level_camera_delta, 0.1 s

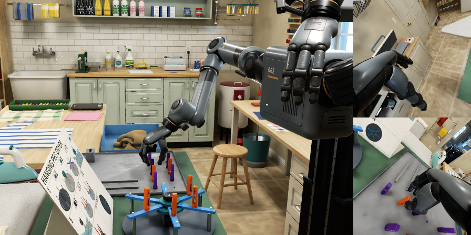R -74 519 1388, -1 100 0, -99 -1 -17, 25, tips 17 26 124, 25 68 125, 6 68 125, -13 40 66. L 228 125 719, 1 100 0, 47 0 88, 96, tips 17 13 122, 29 -106 123, 6 -107 125, -18 -107 121. Base. Camera 605, 0 24 97, 100 -2 0

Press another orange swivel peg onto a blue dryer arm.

R499519502500500500494t500504499i500497500m500498500r500500500 L500500500 B500500500
